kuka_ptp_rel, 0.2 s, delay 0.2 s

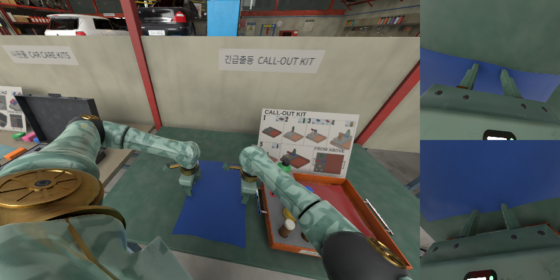R joints 74 -25 -82 38 94 -102 -27, 475 152 30, -1 -1 -100, 86 50 -1, 50. L joints 68 74 -89 120 92 -83 13, 364 348 18, 0 1 -100, 87 49 0, 50. Torso joints 313. Base. Head 40 38. Camera 142 56 561, 60 51 -62, 64 -77 0

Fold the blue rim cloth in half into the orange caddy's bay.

R: PTP_REL {A1 -0.27, A2 0.00, A3 -0.12, A4 -0.16, A5 -0.30, A6 0.36, A7 -0.24}
L: PTP_REL {A1 -0.37, A2 -0.21, A3 -0.10, A4 -0.32, A5 -0.50, A6 0.46, A7 -0.14}
